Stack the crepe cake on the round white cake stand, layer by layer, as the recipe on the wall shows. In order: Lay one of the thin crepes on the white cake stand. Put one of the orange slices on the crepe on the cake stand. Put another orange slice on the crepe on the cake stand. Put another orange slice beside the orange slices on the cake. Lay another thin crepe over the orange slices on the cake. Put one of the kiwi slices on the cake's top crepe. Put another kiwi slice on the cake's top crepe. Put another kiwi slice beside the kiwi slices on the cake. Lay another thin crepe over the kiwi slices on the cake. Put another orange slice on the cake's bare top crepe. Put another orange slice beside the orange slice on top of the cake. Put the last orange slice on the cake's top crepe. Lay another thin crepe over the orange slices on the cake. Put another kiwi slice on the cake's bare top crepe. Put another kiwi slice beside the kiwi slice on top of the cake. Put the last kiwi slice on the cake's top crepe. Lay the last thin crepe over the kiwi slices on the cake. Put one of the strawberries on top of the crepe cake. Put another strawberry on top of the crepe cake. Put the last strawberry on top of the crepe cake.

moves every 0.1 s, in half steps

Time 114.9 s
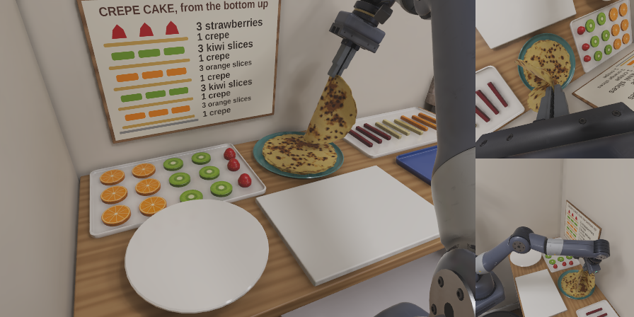C533 R555560429460591488413458475003e567505352

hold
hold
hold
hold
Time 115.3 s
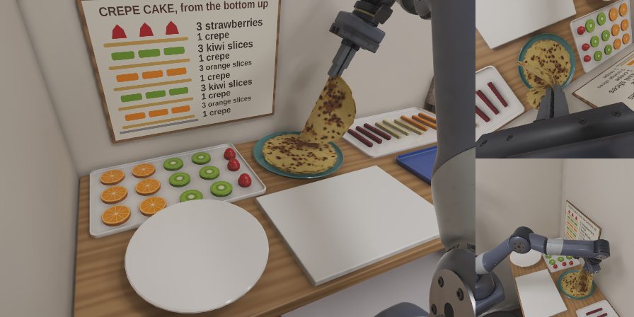C533 R555560429460591488413458475003e567505352

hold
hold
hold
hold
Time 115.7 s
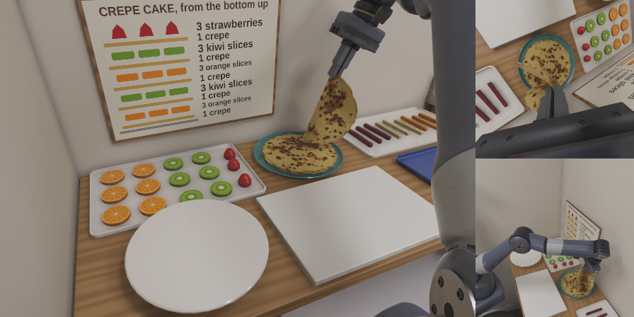C533 R555560429460591488413458475003e567505352

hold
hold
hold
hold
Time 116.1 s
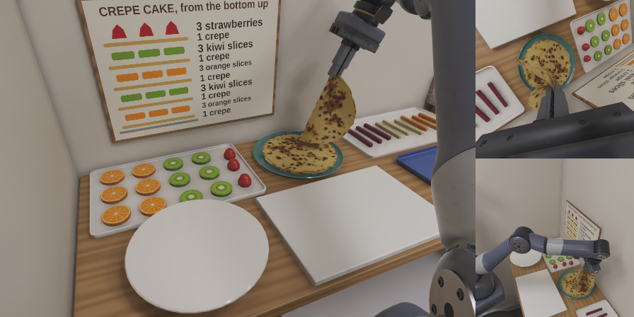C533 R555560429460591488413458475003e567505352

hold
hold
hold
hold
